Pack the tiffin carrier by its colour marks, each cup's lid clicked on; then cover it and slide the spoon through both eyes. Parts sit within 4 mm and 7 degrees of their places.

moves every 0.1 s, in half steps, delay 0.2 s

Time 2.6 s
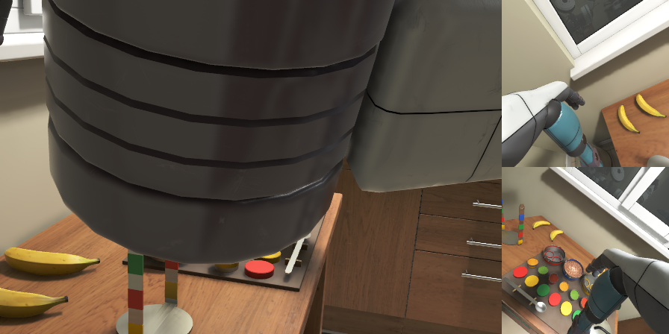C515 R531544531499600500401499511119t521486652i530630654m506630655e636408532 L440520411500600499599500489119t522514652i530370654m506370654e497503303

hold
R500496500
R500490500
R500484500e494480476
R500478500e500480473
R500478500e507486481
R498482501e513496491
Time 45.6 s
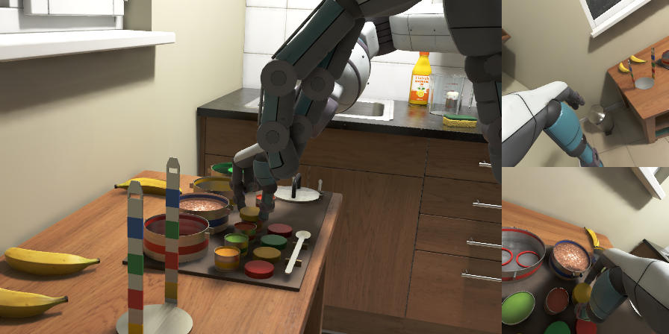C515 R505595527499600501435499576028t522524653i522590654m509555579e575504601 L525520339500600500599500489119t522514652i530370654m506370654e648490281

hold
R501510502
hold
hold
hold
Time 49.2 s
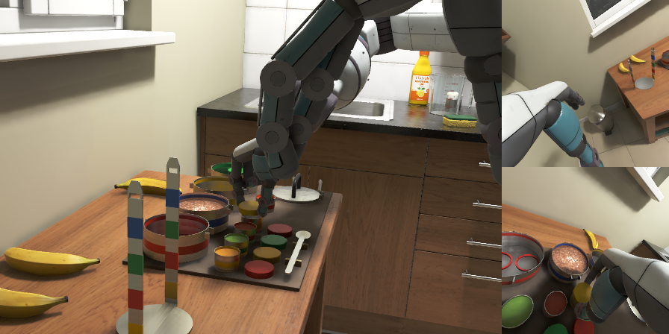C515 R504589527499600500435499576028t522525653i522590654m509555579e577501602 L525520339500600500599499489119t522514652i530370654m506370654e648490281

R500488500
hold
R500502500
hold
hold
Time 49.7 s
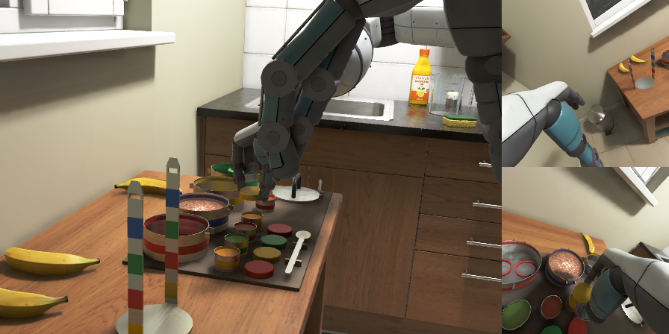C515 R504584527499600500435499576028t522525653i522590654m509555579e577499602 L525520339500600500599499489119t522514652i530370654m506370654e648490281

hold
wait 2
R499504498
R501510497
R502520499
R502530499
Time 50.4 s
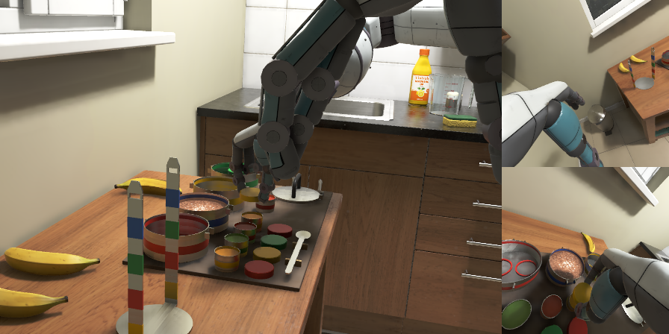C515 R505585527499600500435499576028t522525653i522590654m509555579e577499602 L525520339500600500599500489119t522514652i530370654m506370654e648490281

R502536499
R502536499e494514495
R500528500e494508495
R500518500e497504499
R500510500
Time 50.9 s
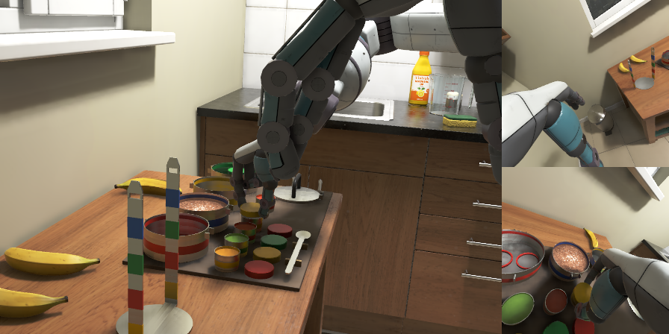C515 R505594527500600500435499576028t522525653i522590654m509555579e575504601 L525520339500600500599499489119t522514652i530370654m506370654e648490281

R500506500
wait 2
R500506500t502521496i502482497
R500510500t503532492i504472493m500500501
R501516502t504536490i505467491
R501520502t504536489
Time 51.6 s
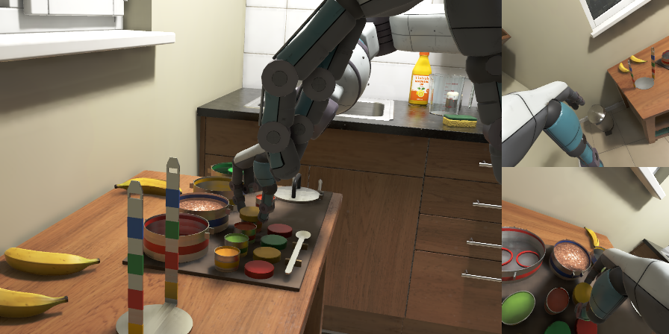C515 R505595527499600501435499576027t522525653i522590654m509555579e575504601 L525520339500600500599500489119t522514652i530370654m506370654e648490281

R501522502m500500499
R501524502t503536490i506466490
R501520502
R501514502
R501510502
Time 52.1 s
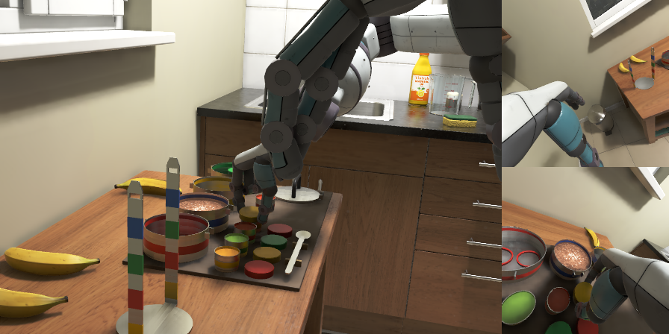C515 R505596527498600501435498576026t522525653i523590654m509555579e575505600 L525520339500600500599500489119t522514652i530370654m506370654e648490281

R501506502
hold
hold
hold
R502510499
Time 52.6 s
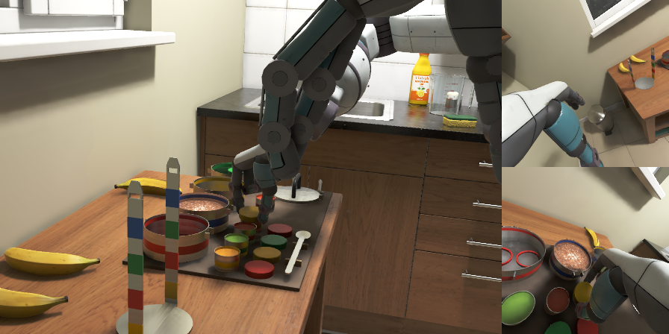C515 R505595527499600501435499576026t521526653i524590654m509555578e575505601 L525520339500600500599500489119t522514652i530370654m506370654e648490281

R502512499
R502516499
R503522501
R503526501
R503530501
R503532501
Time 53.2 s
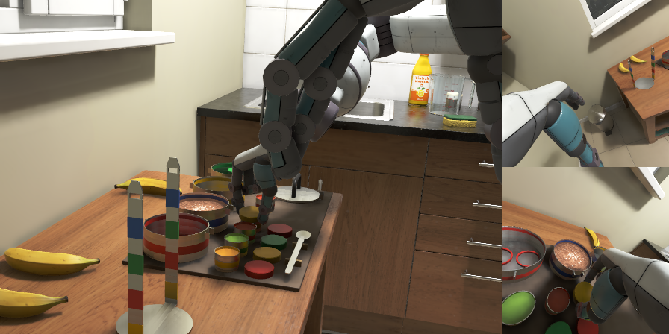C515 R505596527498600501435498576026t521526653i524590654m509555578e575505601 L525520339500600500599500489119t522514652i530370654m506370654e648490281

R503530501
R503524501e497502499
R498502501t503533490i503469490e497492499
R500490500t498481506i496521507m500499514
R502488499
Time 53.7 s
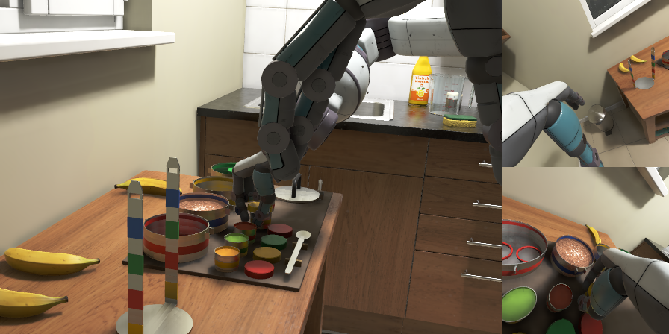C515 R505600527499600501435499576000t523550648i527565648m509555578e575506600 L524520339501600500599499489119t522514652i530370654m506370654e648490281

Ri497518505
Rt500492501
hold
R500500500t500502500i500497500
R500496500t500499500i500501500
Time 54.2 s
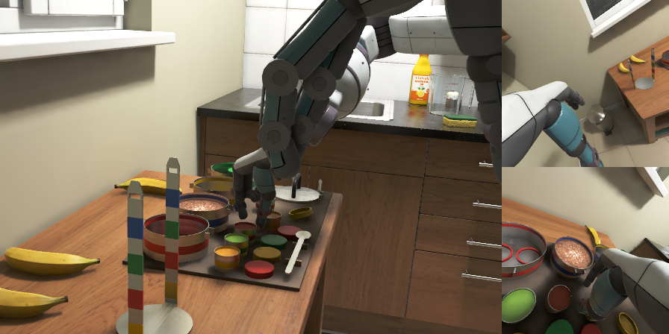C515 R505598527499600500435499576018t521531653i523585655m509554592e575506600 L525520339500600500599500489119t522514652i530370654m506370654e648490281

R500490500t500496500i499505500
R500478500t500491500i499509500
R500464500t500490500i499510500
R500458500t500492500i499508500
R500458500t500495500e506476506
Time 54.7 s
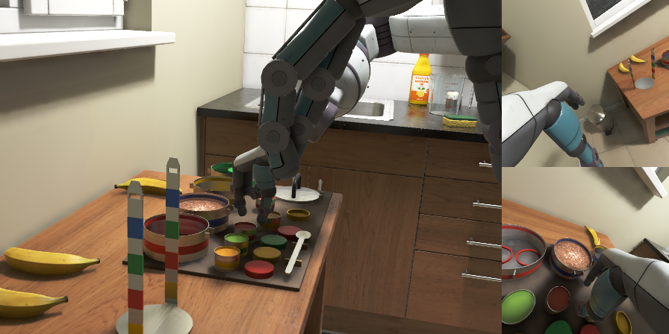C515 R505595527499600500435499576027t521525653i522591655m509554592e576504601 L525520339500600500599500489119t522514652i530370654m506370654e648490281

R500468500
R500482500
R500496500
R498502501
R500504500
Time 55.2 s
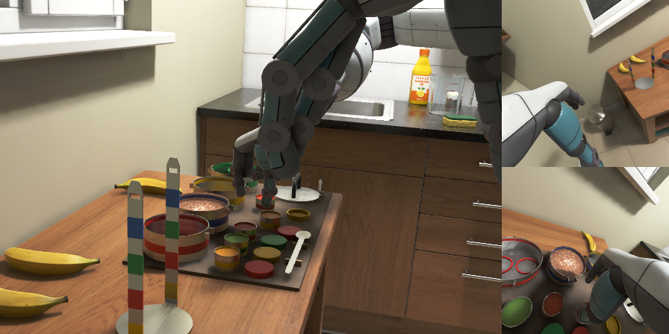C515 R505586527499600500435499576036t521519653i521597655m509554592e577500602 L525520339500600500599500489119t522514652i530370654m506370654e648490281

hold
hold
hold
hold
R501500489500502500500
R504498474500506500500
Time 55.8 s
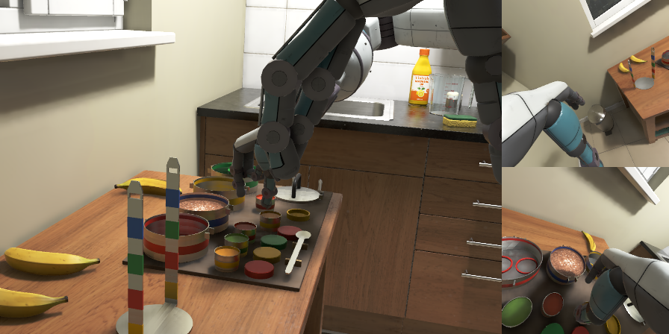C515 R505587527499600500435499576036t521519653i521597655m509554592e577501602 L525520339500600500599500489119t522514652i530370654m506370654e648490281

R509496449500512500500e456504466
R514494426500516500500e438504448
R519494406502520499500e421512429
R520494397501522497500e418518419
R519498406499520498500e426508418
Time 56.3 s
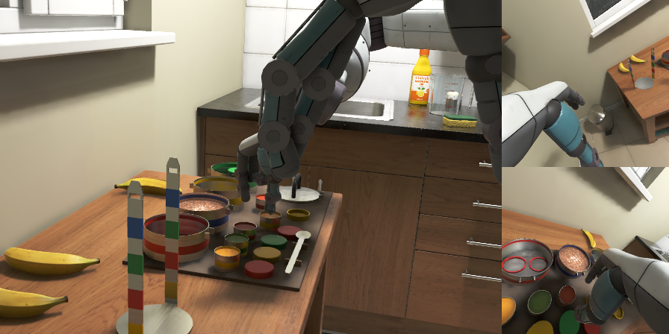C515 R507586514499600500443499582036t521519653i521597655m509554592e568502595 L525520339500600499599499489119t522514652i530370654m506370654e648490281

R516500424499516498500e438486423
R512504450500512500500e457482444
R506506473500506500500
R503508489
R499506498
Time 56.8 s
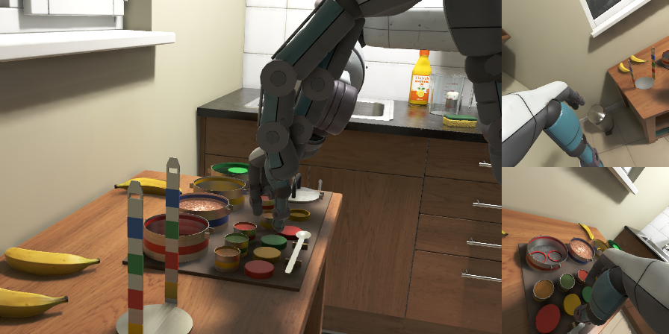C515 R511586494499600500456499590036t521519653i521597655m509554592e550501575 L525520339501600500599499489119t522514652i530370654m506370654e648490281

hold
hold
hold
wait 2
R500506500
R500512500
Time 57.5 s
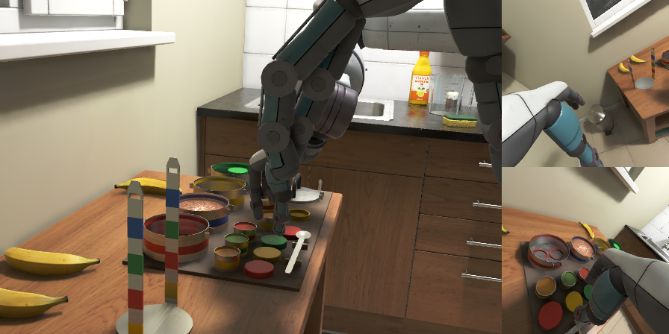C515 R512587493500600500456500590036t521519653i521597655m509554592e549502573 L525520339500600500599500489119t522514652i530370654m506370654e648490281

R500524500
R500534500
R500546500e496520493
R503550501
R500542500500500500500
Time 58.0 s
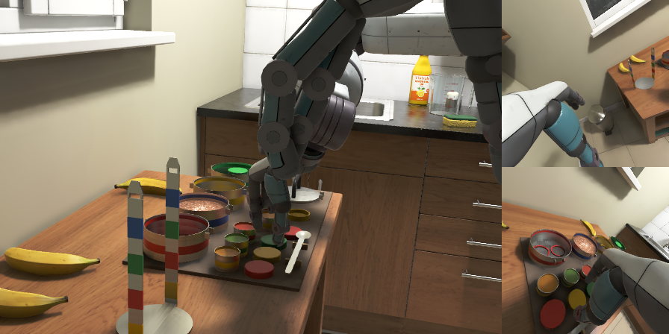C515 R512595493500600500456500590036t521519653i521597655m509554592e549507572 L525520339500600500599500489119t522514652i530370654m506370654e648490281

R500532500
R500520500
R502510499t500504500i500497500
Rt500507500i501493500
hold
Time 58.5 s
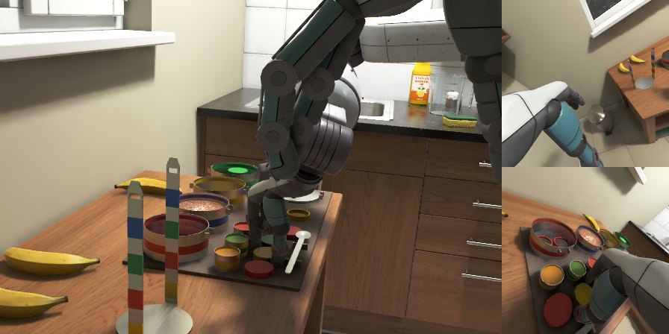C515 R511602493500600500456500590036t521519653i521597655m509554592e548511572 L525520339500600500599500489119t522514652i530370654m506370654e648490281

R500504500t500505500
Rt500504500i501493500
Rt501502499i501494499
Rt501507498i502489498m500500498
Rt501513498i502483497m500499496
Rt501514498i503482497
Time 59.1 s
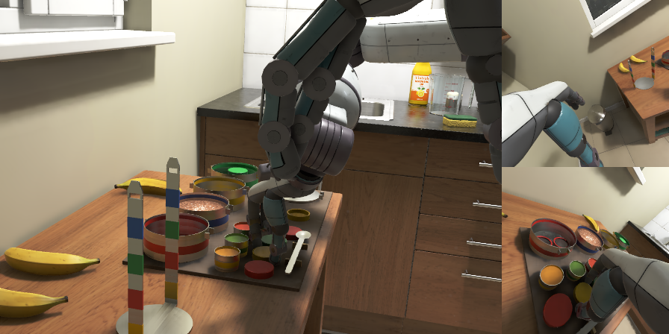C515 R511602494499600501456499590028t521526653i521594655m509554592e548511571 L525520339500600500599500489119t522514652i530370654m506370654e648490281

Rm500500496
Rt501514497m500500496
Rm500500496
Rm500500496
R501502497
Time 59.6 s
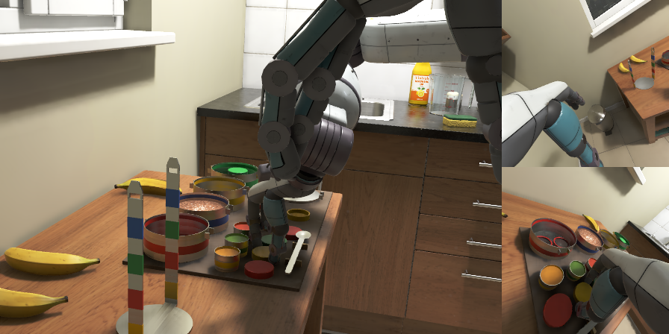C515 R511602494499600501456499590026t522527653i522593655m509554587e548511571 L525520339500600500599500489119t522514652i530370654m506370654e648490281

R502492499i502482497m500500496
R501480502
R501462516500492500500e514468523
R502448533500482500500i502484497m500501498e529452545
R504444560500468500500e556444577
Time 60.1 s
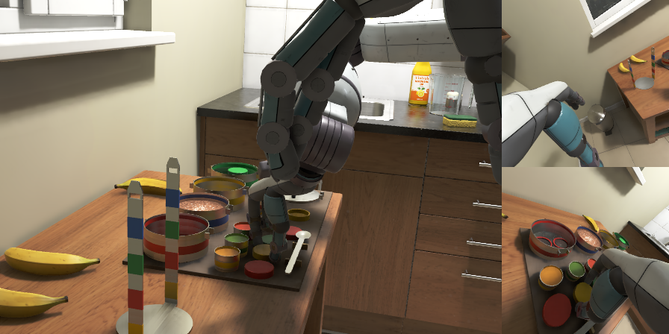C515 R512599494500600500455499589026t521526653i522592655m509554580e549508574 L525520339500600500599499489119t522514652i530370654m506370654e648490281

R507450582499456498500e584444601
R507460596497450499500e611448614
R509468602498448501500e633462615
R509476596500450500500e638476605
R508480584500456500500e630486585
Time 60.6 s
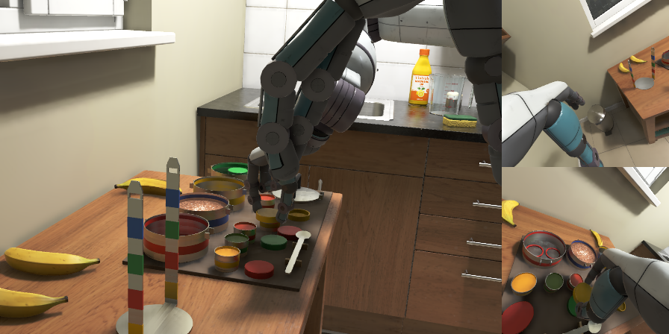C515 R513587511500600500430500571026t521526653i522592655m509555579e566496593 L525520339500600500599500489119t522514652i530370654m506370654e648490281

R505490561498468501500e600496557
R503500537498480501500
R499504517
R497506505500498500500
R498504501
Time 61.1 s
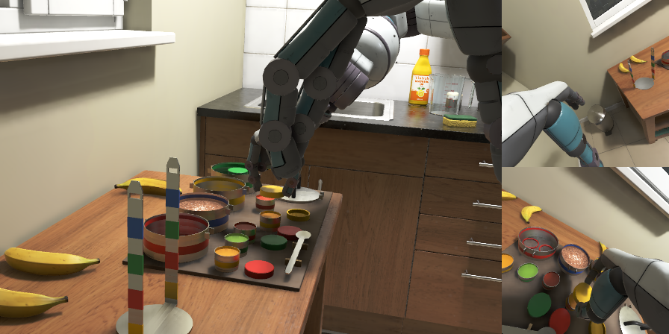C515 R515583530500600500409500542026t521526653i522592655m509555579e595493613 L525520339500600500599500489119t522514652i530370654m506370654e648490281

R500502500
hold
hold
hold
R499506498
R499512498
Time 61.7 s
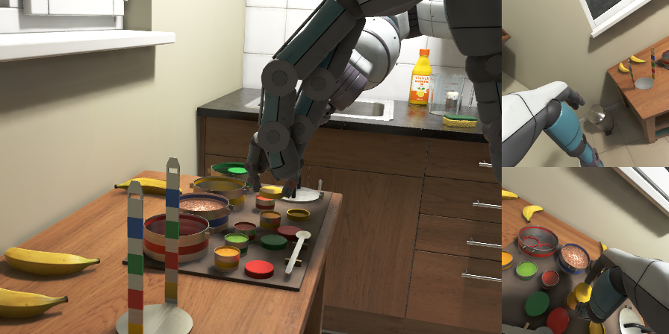C515 R515584531500600500409500541026t521526653i522592655m509555579e596493613 L525520339500600500599500489119t522514652i530370654m506370654e648490281

R499524498
R502534499
R502540499
R500538500e491510497
R500530500
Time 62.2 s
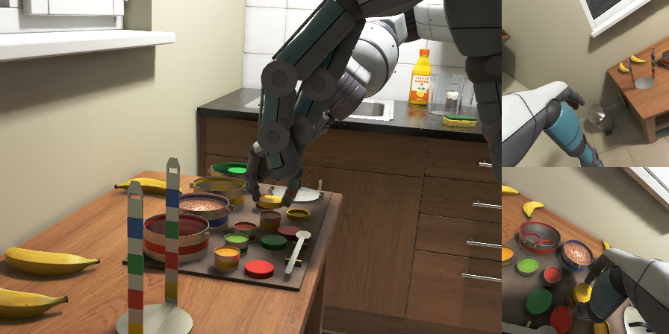C515 R515591530500600500409500541026t521526653i522592655m509555579e594497613 L525520339500600500599500489119t522514652i530370654m506370654e648490281

R499520498
R502514499
R500508500
hold
hold
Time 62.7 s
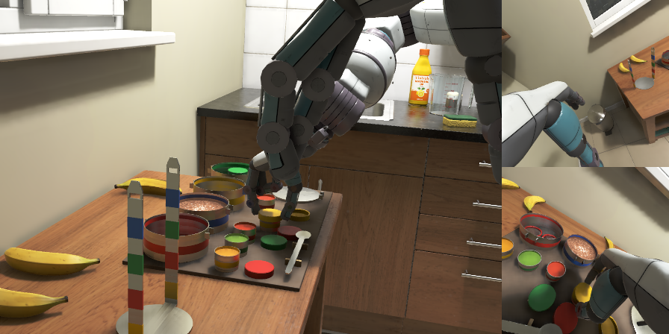C515 R515596530500600500409500541026t521526653i522592655m509555579e593498612 L525520339500600500599499489119t522514652i530370654m506370654e648490281

hold
R500502500t502524495i503476495m500501501
R500506500t503534490i505466490
R500510500t504535490m500501500
R500514500i506465490
R500518500t504535490
R500522500
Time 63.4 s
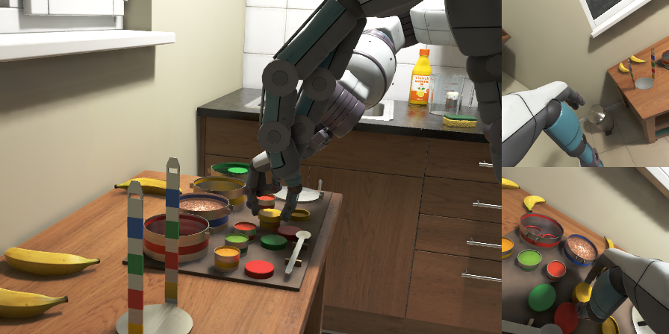C515 R515597530500600500409500541026t521527653i522591654m509556579e593499612 L525520339500600500599500489119t522514652i530370654m506370654e648490281

R501524502
hold
R500518500
R500514500
R501510502
R501508502
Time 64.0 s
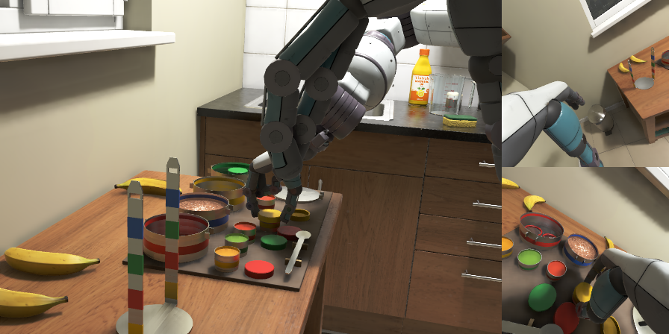C515 R515597530499600500409499541026t521527653i523591655m509556579e592499612 L525520339500600500599500489119t522514652i530370654m506370654e648490281

R500508500
hold
hold
R503508501490500503500t503529492i503471492m500500499
R504508505482500508500t502522495i502477495e545506524
R506510511467500515500t502515497i501484497e581514537
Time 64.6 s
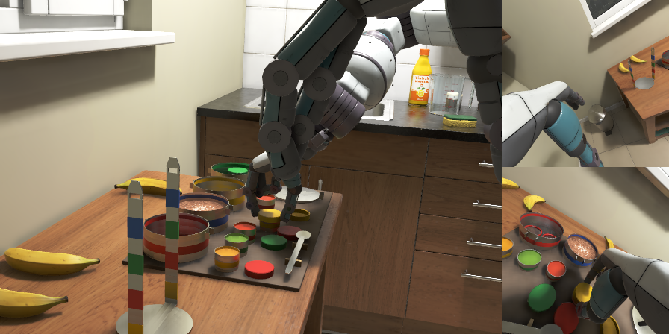C515 R515597530500600500409499541026t521527653i523591655m509556579e593499612 L525520339500600500599500489119t522514652i530370654m506370654e648490281

R507512515454500519500t502512498i502487498e607526542
R509512514452500519500t502510499i502490499e611528539
R508514512457500518500t501508499i501491499e588524525
R505514509473500513500t499507499i500492499
R504512505487500506500t499506499i500492499m500500501
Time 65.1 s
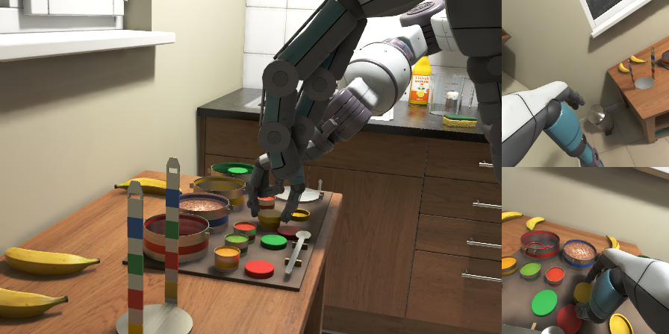C515 R515597531484593466409499541027t522526653i523592655m509556578e617505621 L525520339500600500599500489119t522514652i530370654m506370654e649490281

Rt498505499i500493499m500499502
Rm500499503
Rt498504499i501494499m500499503
Rt498504500
Rt498505499i501492499m500500503
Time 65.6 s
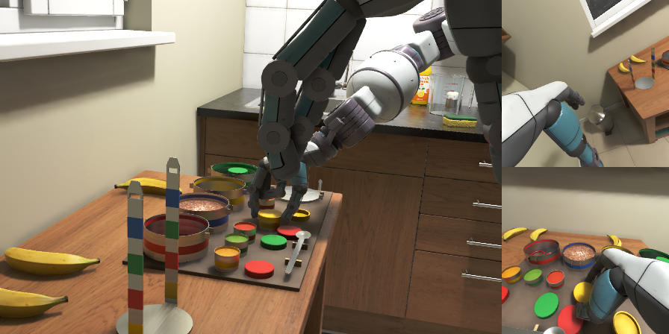C515 R515598532480589458409499540027t522526653i522592655m509555580e621506622 L525520339500600500599500489119t522514652i530370654m506370654e648490281

R501496502t498511498i501487498m500500502
R497484505t499517497i502482497m500500499
R486466515i502482497m500501497
R470450526500496500500
R451442545501494497500t502518497m500501497
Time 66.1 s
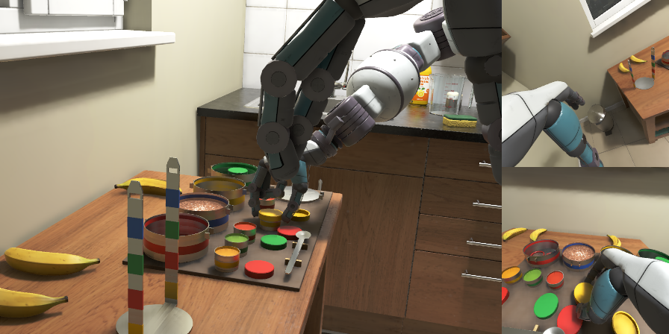C515 R515596532481589458409499541027t519525653i522591654m509555582e622505622 L525520339500600500599499489119t522514652i530370654m506370654e648490281

R433444561503492497500
R420454573504492499500e489468499
R416468579504492499500
R422480573504492499500
R433492561504492499500
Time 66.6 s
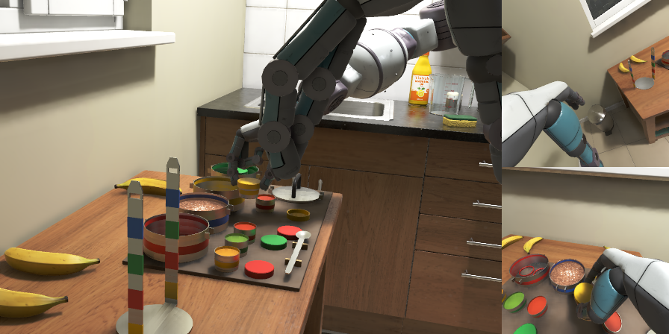C515 R499582548485590459406500535027t519526653i522591655m509556579e621497622 L525520339500600500599500489119t522514652i530370654m506370654e648490281

R455502544504494501500
R472506525
R489508512
R499506503
hold
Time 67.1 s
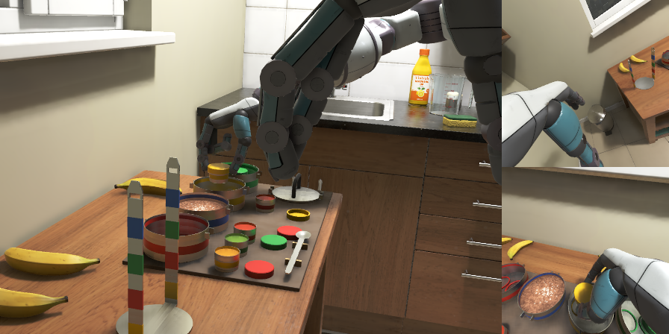C515 R485581560488591460404500529027t519526653i522591655m509556579e616496621 L525520339500600500599499489119t522514652i530370654m506370654e648490281

hold
R500500500
hold
hold
R499502498
R501506496
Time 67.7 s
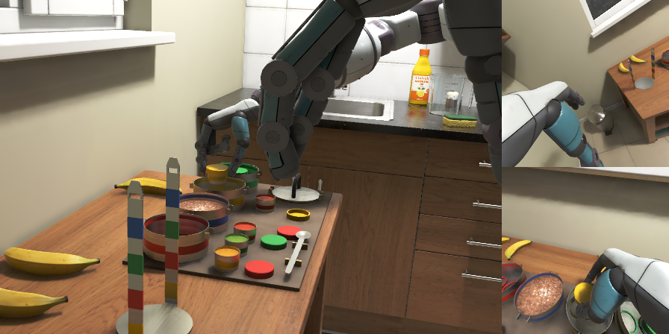C515 R485582560487591460405499530027t519526653i522591655m509556579e615496621 L525520339500600500599500489119t522514652i530370654m506370654e648490281

R500514492e486496496
R498522488
R497530490
R498538494t503517497
R499540498
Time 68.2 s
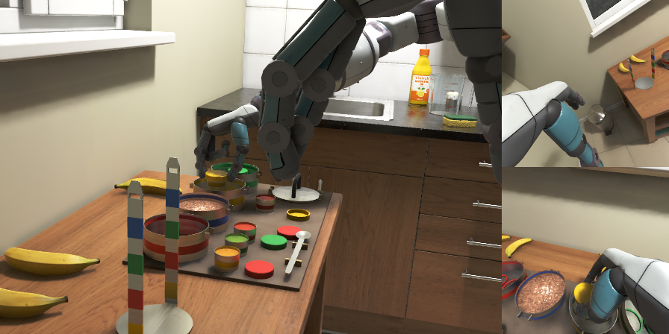C515 R485586558487591460404499530027t519526653i522591655m509556579e613496620 L525520339500600500599499489119t522514652i530370654m506370654e648491281

R500534500
R502526499
R501516497
R499508498
R500506500
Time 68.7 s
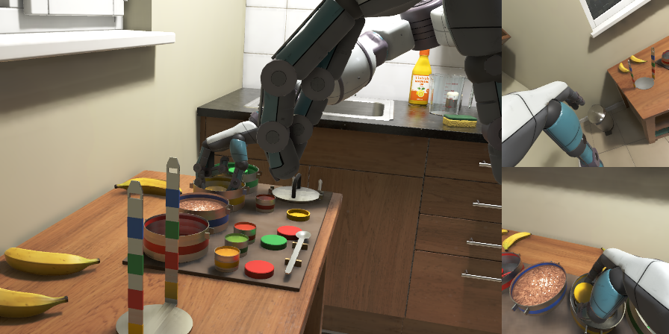C515 R485595558487591460405499530027t520526653i522591655m509556579e610500619 L525520339500600500599500489119t522514652i530370654m506370654e648491281

hold
hold
hold
R500500500500500500500t501509499i501491499
Rt499500500i500499500
R501498504t500499500i500501500
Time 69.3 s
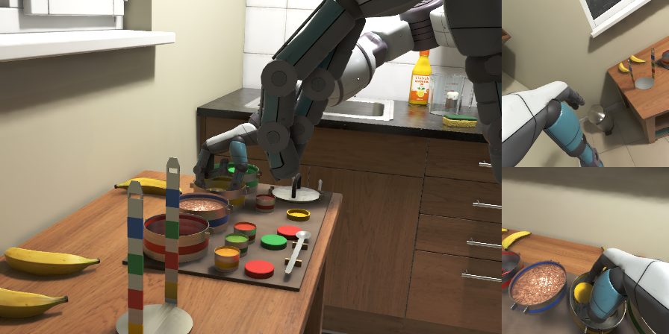C515 R485596558487591460404500530027t520526653i522591655m509556579e610500619 L525520339500600500599500489119t522514652i530370654m506370654e648491281

R502498508
R504494513t500499500i500501500
R504488518t500499500
R504476518t500499500i500501500
R502468512e514482504
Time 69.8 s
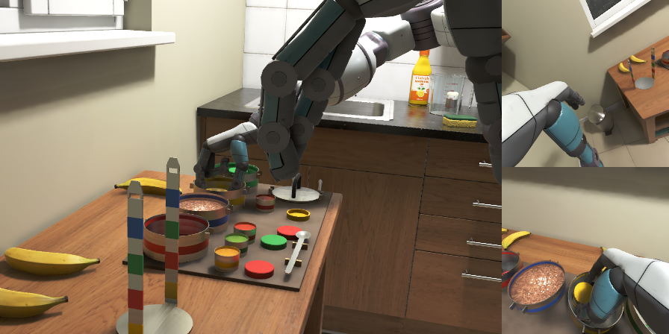C515 R485595560487591460404500530031t520523653i522593655m509556579e612499620 L525520339500600500599500489119t522514652i530370654m506370654e648491281

R502472508t500499500m500499503
R501478504t501500500i500499500m500499507
Ri500499500m500500507
Rm500500508
Rm500500507
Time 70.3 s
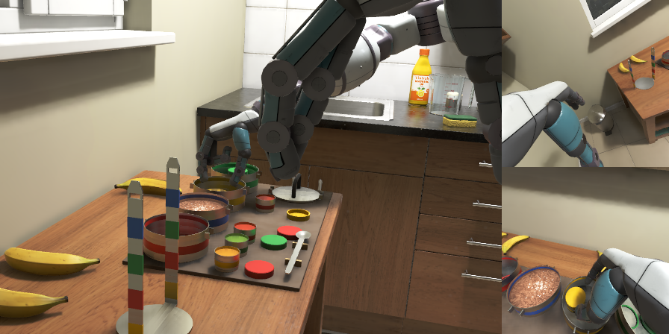C515 R486588562487591460404500530031t520523653i522594655m509555582e615497620 L525520339500600500599500489119t522514652i530370654m506370654e648490281

Rm500499505
R499498498m500499503
R504496492502502499500
R511492482504508499500
R523490459507516496500
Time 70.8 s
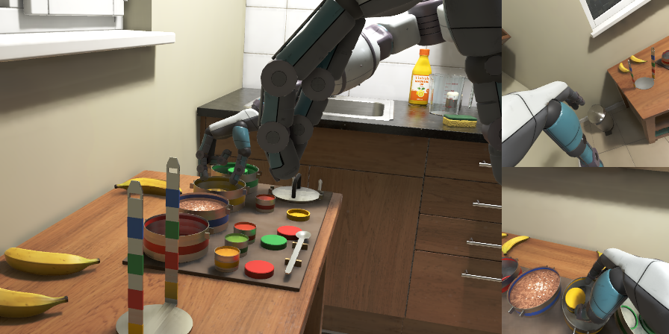C515 R486588562487591460405500530030t521523653i522593655m509554592e615497620 L525520339500600500599500489119t522514652i530370654m506370654e648490281

R535490437513526494500t500499500i499501500
R544492415518536492500t500496500i499504500e453498485
R552494398520542490500e418488471
R556494390521544487500e384488453
R557496390520546483500e363486436
